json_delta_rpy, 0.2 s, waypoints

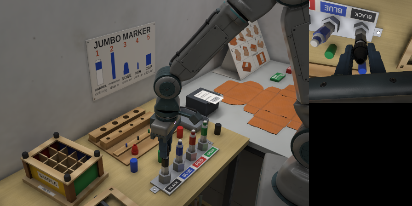R 445 53 118, 1 0 -100, 2 100 0, 23. Camera 204 667 652, 36 -79 -49, -91 -41 0

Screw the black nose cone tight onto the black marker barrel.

{"arm": {"position": {"x": -1.0, "y": -0.3, "z": -2.1}, "rotation": {"roll": 0.2, "pitch": -0.5, "yaw": 0.0}, "grip": 0.00}}
